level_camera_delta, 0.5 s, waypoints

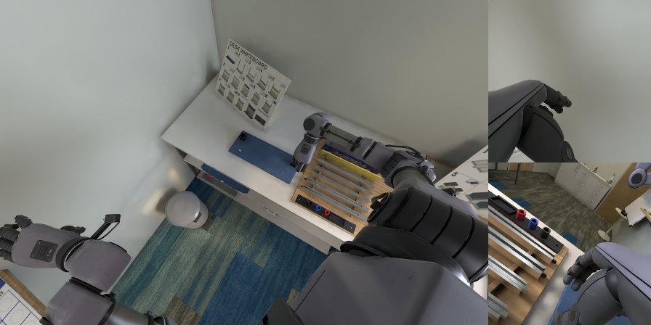R 280 796 340, 7 100 -2, -46 1 -89, 39, tips 14 20 125, 23 74 126, 5 74 125, -11 40 65, -27 38 59. L -475 472 34, -65 71 26, 72 69 -9, 96, tips 15 12 123, 26 -105 124, 5 -106 125, -16 -106 122, -40 -102 103. Base. Camera 869, 0 92 40, 100 0 0

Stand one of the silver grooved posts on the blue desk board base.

R567492412483498480488t501510499i500494499m500495499r500500498l500500499 L500500500500500500500 B500500500
